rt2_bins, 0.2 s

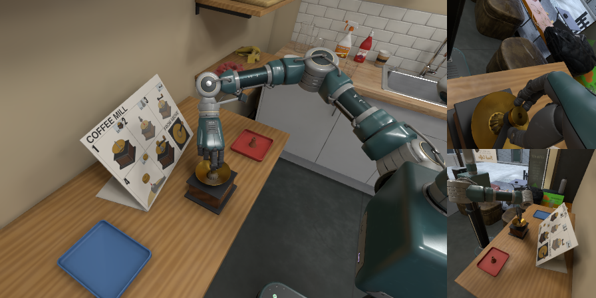R 519 -76 166, 1 1 -100, -64 77 0, 32, tips 14 23 124, 24 69 125, 6 70 126, -10 42 59, -22 41 53. Base. Camera 295 365 675, 30 -67 -68, -87 -48 9

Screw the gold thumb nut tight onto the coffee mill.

0 128 128 128 128 129 213 171 128 128 128 128 129 128 128 128 128 128 127 130 128 128 129 128 128 128
